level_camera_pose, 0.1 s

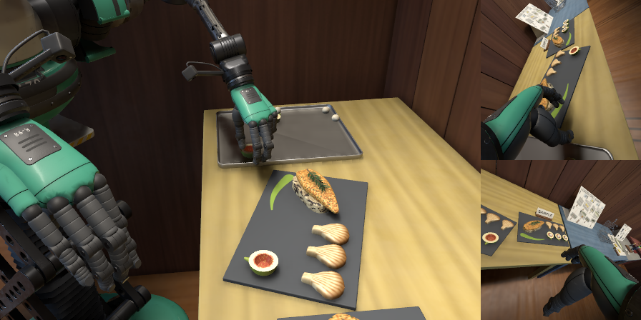R -170 278 311, 0 100 0, 85 0 -52, 96, tips 15 -12 123, 21 106 124, 4 106 125, -13 107 122, -28 104 102. L 5 429 756, 0 100 1, -51 0 86, 57, tips 15 -11 125, 24 -82 126, 6 -83 126, -10 -40 66, -22 -39 59. Base. Camera 504, -2 51 86, 100 4 0
R457569328500600500585500448096t500500500i500500500m500500500r500500500l500500500 L501607439500600501449500586057t500500500i500500500m500500500r500500500l500500500 B500500500

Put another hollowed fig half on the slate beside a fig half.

L502608449500600500468499595057
